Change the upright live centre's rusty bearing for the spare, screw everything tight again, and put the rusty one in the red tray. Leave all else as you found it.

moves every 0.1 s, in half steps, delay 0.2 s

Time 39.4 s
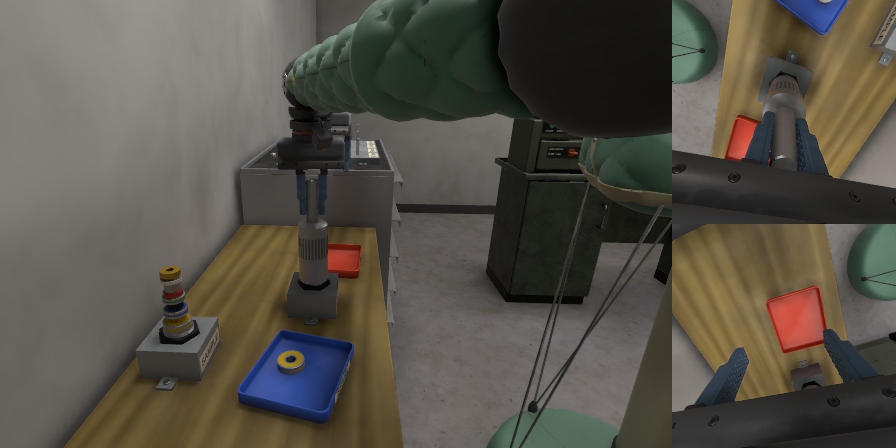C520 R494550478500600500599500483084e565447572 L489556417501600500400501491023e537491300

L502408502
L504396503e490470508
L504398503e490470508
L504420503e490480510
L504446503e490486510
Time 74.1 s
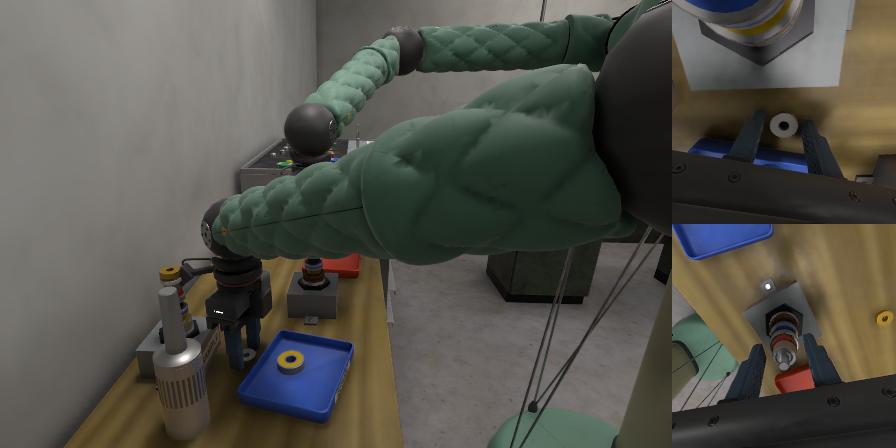C520 R489577417501600500405500531043e544482525 L464604378500600500531500595042e546501293

L504496503
R502496502500500502460
R502498502500500502460
R504498501500500500460
R504498501500500500461
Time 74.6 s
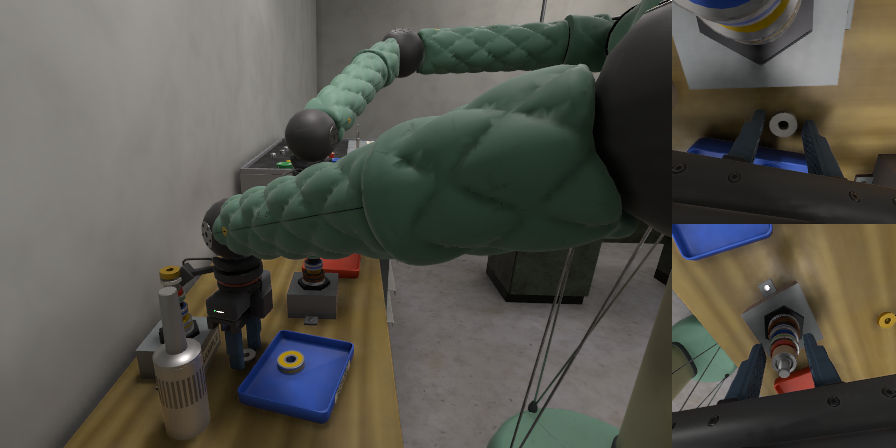C520 R489577417500600500405500531030e544482525 L464604379500600500531500595042e546502293

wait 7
L502496500
hold
hold
R504474501 L502496500
R504448501
R502420500
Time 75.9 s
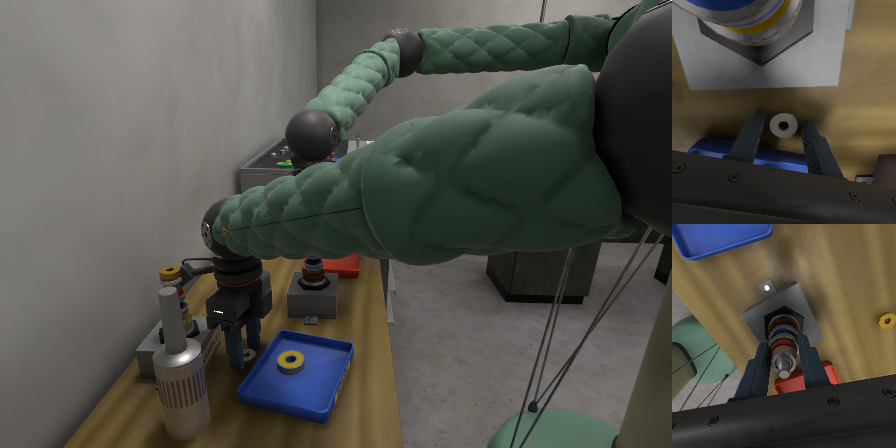C520 R489574417500600500405500531030e544481525 L464604378500600500531500595042e546502293

R500412502e499458492 L504492503
R491434506e500474490 L505470505500500502500e493490503
R478466510 L509442508501500506503
R458496517 L515414521505500515503
R441518522500500500500 L525400533508500526500
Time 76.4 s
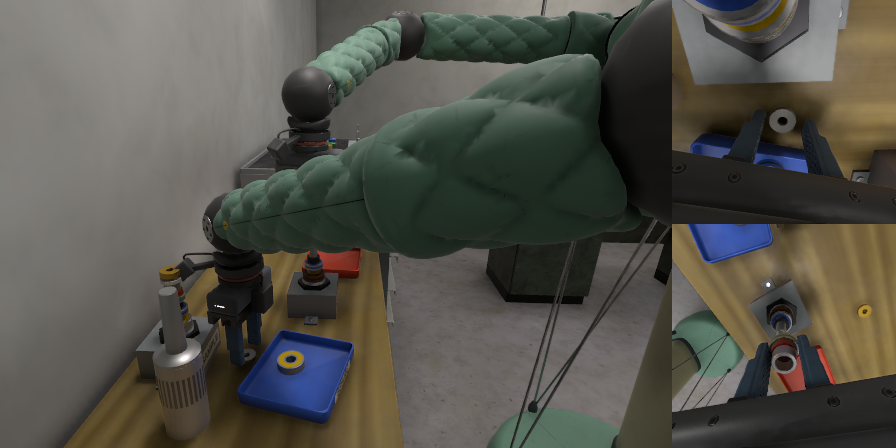C520 R487560418500600500405500531030e545472527 L464599379498600500531500595042e547499292

R437544525 L532396538509500530500
R437564525 L534396540511500532500
R437578523 L533392542513500533500
R446586521 L533396542511500532504
R458592517 L535416543510502534500
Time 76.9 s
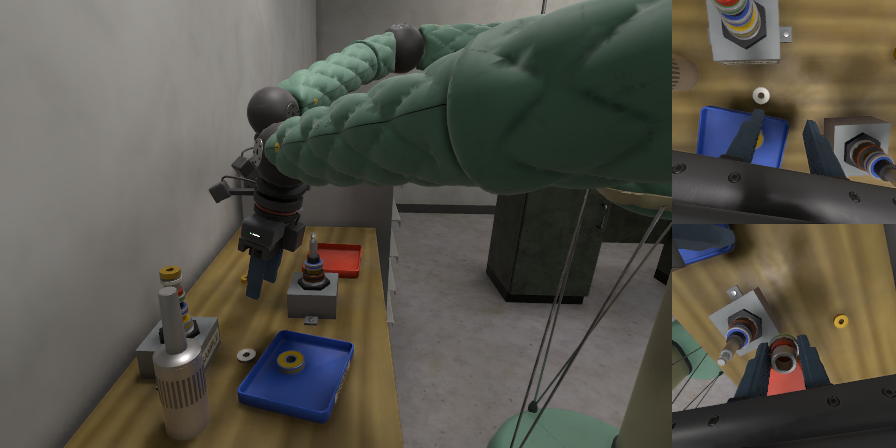C520 R470573424501600500405501531030e544483522 L472572389471595509530500595045e557492282

R471598513 L537438545512502537500
R486594508 L537466545512500537500e512498492
R497586504 L538484547512500537503
R502562498 L538490547512500537500
R504542501 L541494546512500537500
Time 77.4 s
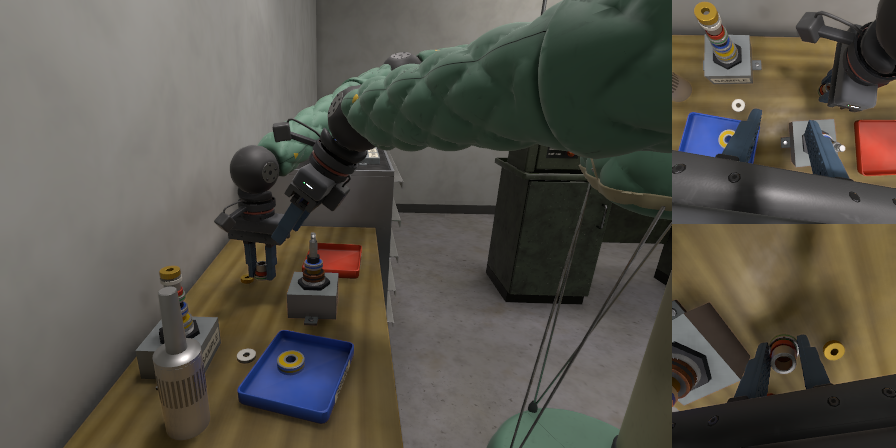C520 R462600426500600500405500531030e545499514 L482558401440577519531500595052e563490278

R504518503 L539504543512500537500
R504508501500500500514 L541520546512500537504
L539550543512500535500
L534576538511502532500
R502500500 L525590529506502523500e474562530
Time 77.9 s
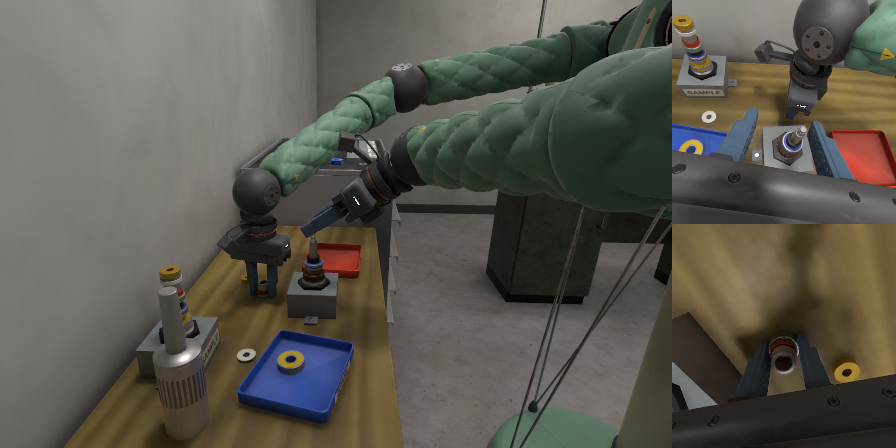C520 R463604427500600500405500531040e545503513 L491563412420555525530500595056e561498280

L516588515504500513500e477550528
L507568507
L504548503500500502500
L502520500
L502504500
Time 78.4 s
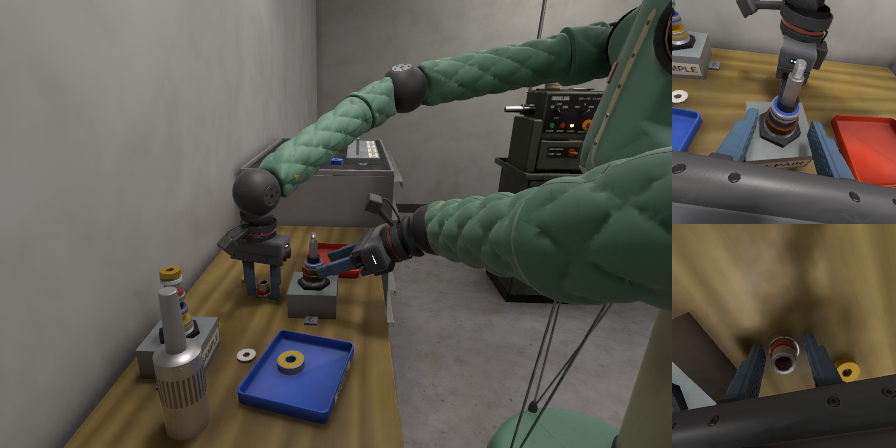C520 R463604427500600501405500531044e545504513 L494583416415544528531500595056e557511286

hold
hold
hold
R502476500 L489502506
R502450500 L474508510
R502418500 L470508511
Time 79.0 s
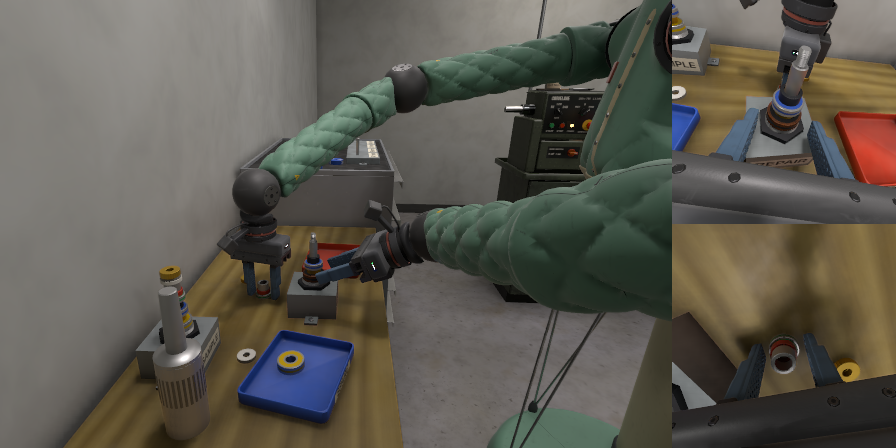C520 R462601426500600500405500531044e545503513 L492585416415544528531500595056e556511286

R504398503 L476506510500500500490
R508386499 L488504508
R515388497e497442504 L497504504
R530398491 L504508501
R545404486500500500503 L504510501
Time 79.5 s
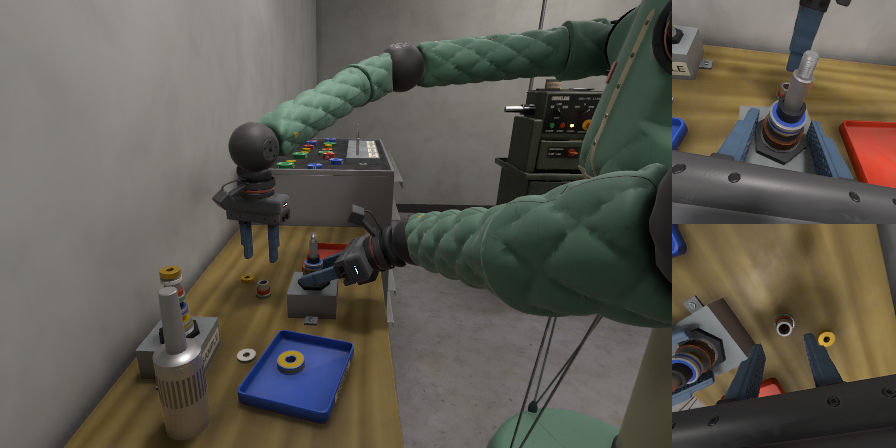C520 R464578426500600500405500531044e544487519 L487587418415544528531500595046e554513289

R567424479 L504514501
R580444473 L502522500
R582472474
R578496473
R558532480
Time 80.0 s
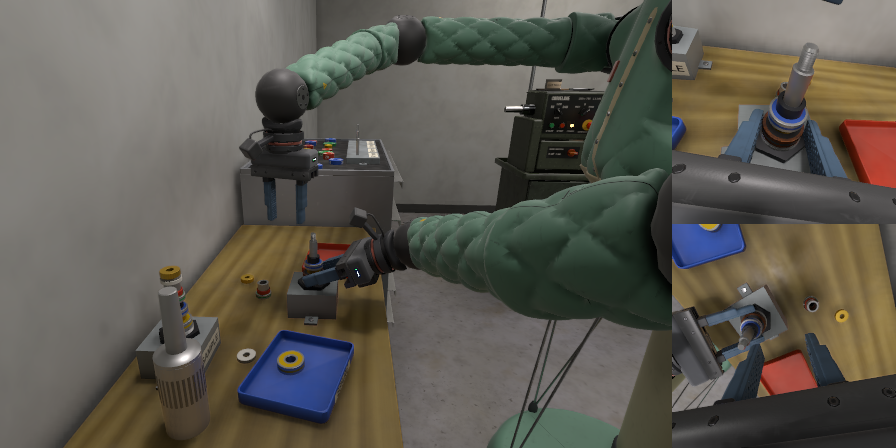C520 R483561419499600500405499531047e544474525 L487588418413541528531500595046e554514289

R534560490
R517578497
R506580499
R502562500
R502542502
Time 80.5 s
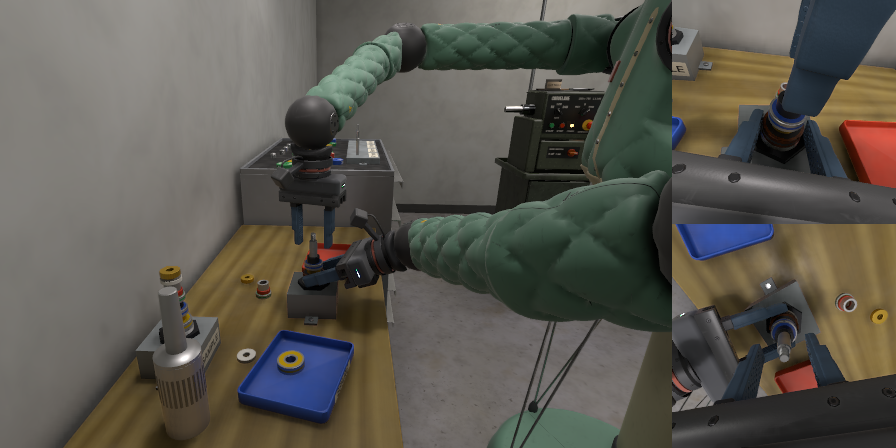C520 R489578417500600500405500531047e544482524 L487588418413541528531500595046e554515289

R502520502
R502506500
R502500500
R502498502500500500460
R502498502500500500460
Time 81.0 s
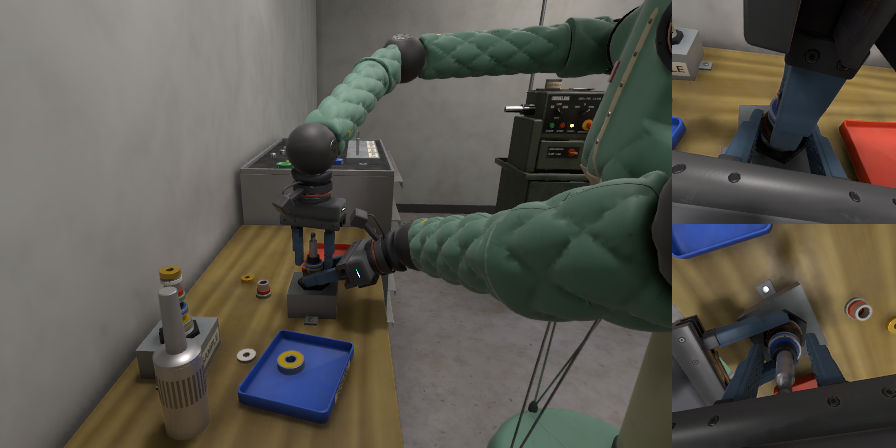C520 R489583417500600500405500531047e544486523 L487588418413541528531500595046e554515289

R502498502500500500460
R502498500500500500460
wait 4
R502488500
R502480500
R502472500
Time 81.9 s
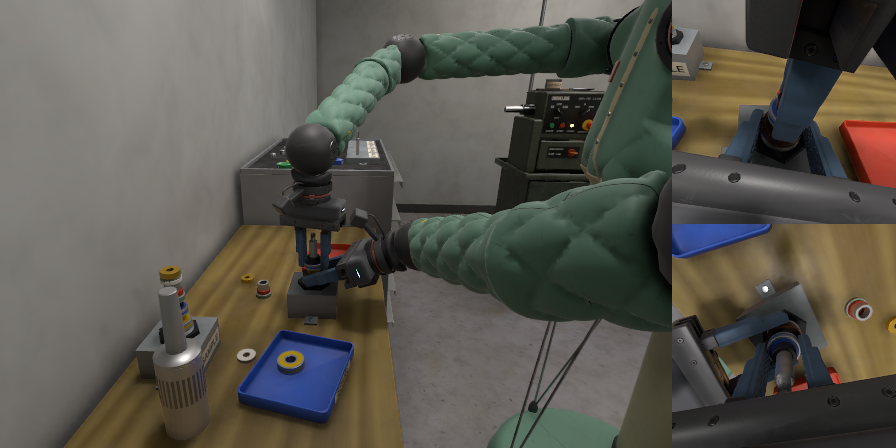C520 R489583417500600501405500531033e544486523 L487588418413541528531500595046e554515289

R502464500
R502464500
R502454500
R502444500
R502440502e498476498
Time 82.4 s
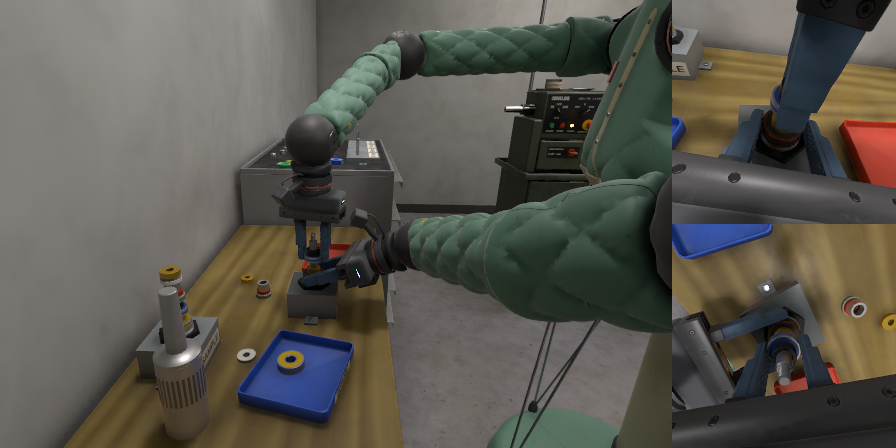C520 R489576417500600501405500531033e544482524 L487588418413541528531500595046e554515289

R502424502e500460498
R499410504
R494426513
R484466524
R473514540
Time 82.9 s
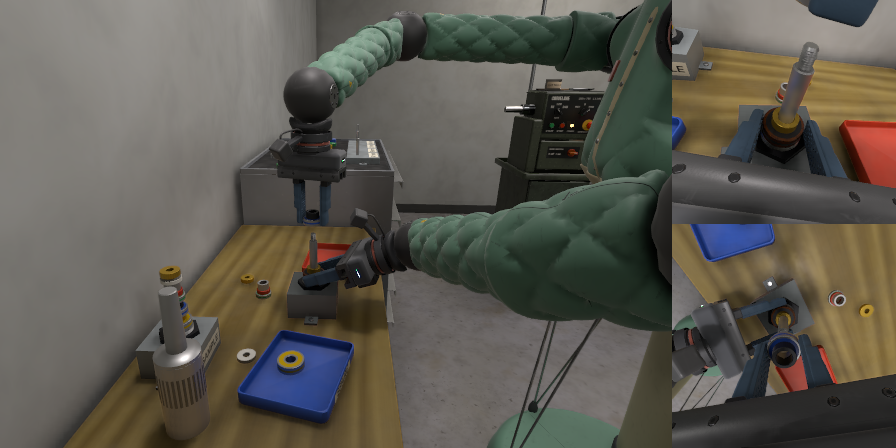C520 R489558418500600500405500531033e545471527 L487588418413541528531500595046e554515289

R465548549
R460568554
R460576554
R462580552
R467582549
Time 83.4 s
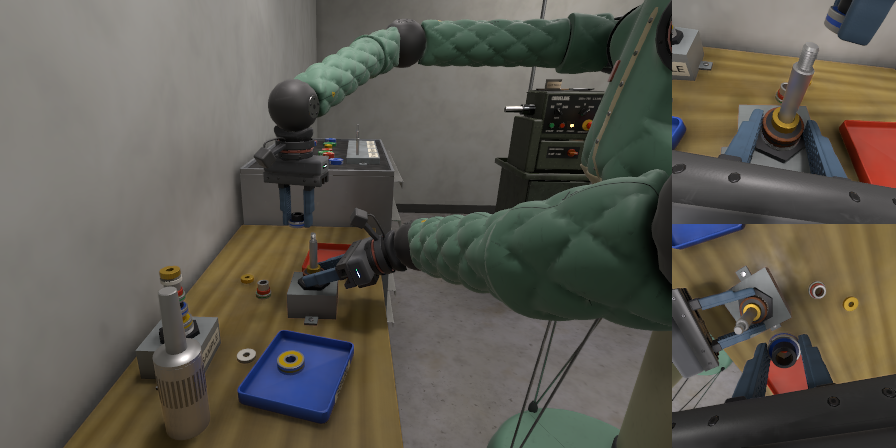C520 R478572431501600500405500531033e545479531 L487588418413541528531500595046e554514289

R470588542
R478592533
R486588520
R494582511
R499558504
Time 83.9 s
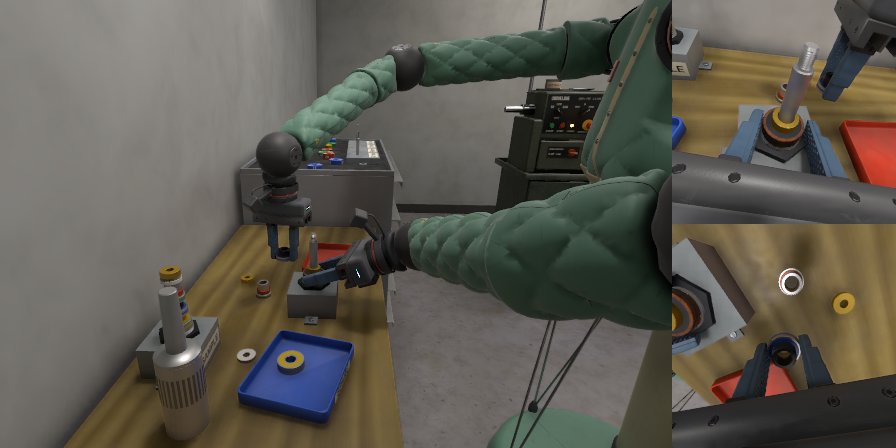C520 R472594439501600500405500531033e546494532 L487588418413541528531500595046e554514289

R502540502
R502518502
R504508501500500500514
R502500500
hold
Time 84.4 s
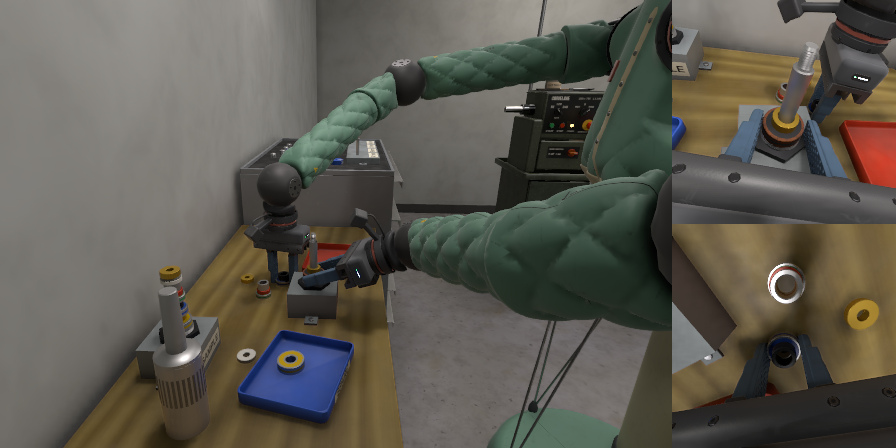C520 R471604440500600501405500531034e547500530 L487588418413541528531500595046e554514289

hold
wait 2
R502478500
R502452500
R502420500
R504402501e496446510
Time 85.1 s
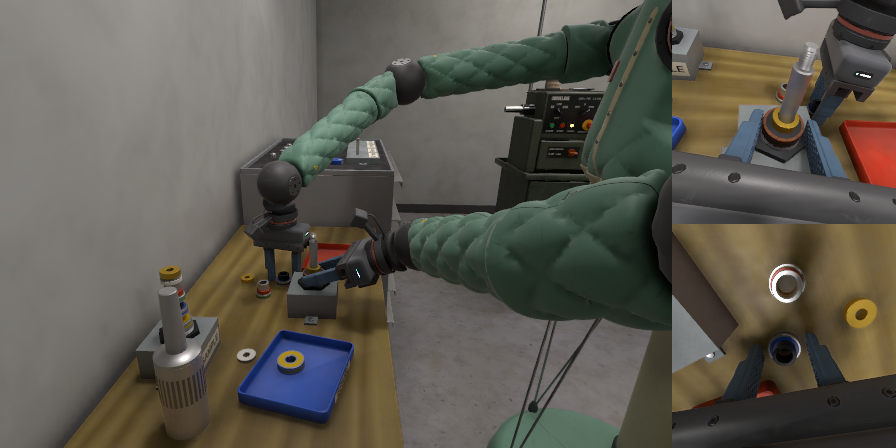C520 R471598440500600501405500531047e547498531 L487588418413541528531500595046e554514289

R505392497e498440510
R510392490500500500497e499444506
R521400475e497450495 Le490500510
R531406465e498452487
R539416452
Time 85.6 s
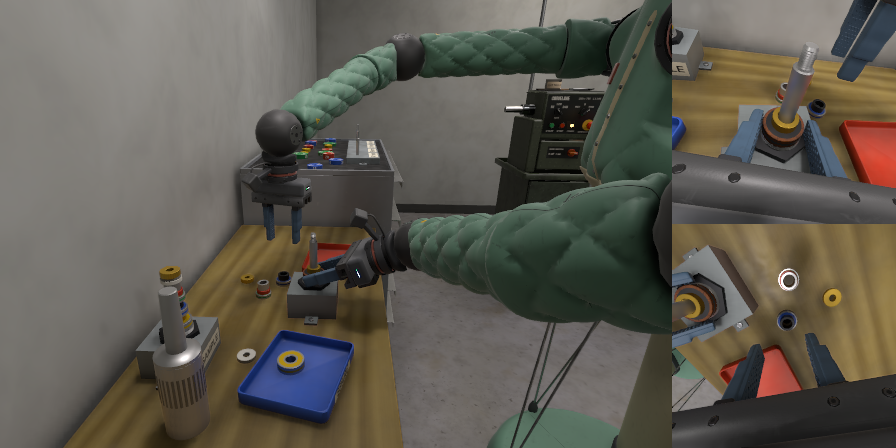C520 R474571436500600500405500531044e546481535 L487588418413541528531500595046e554515289

R547434443500500500496
R551468438
R551504438
R541548450
R531576465
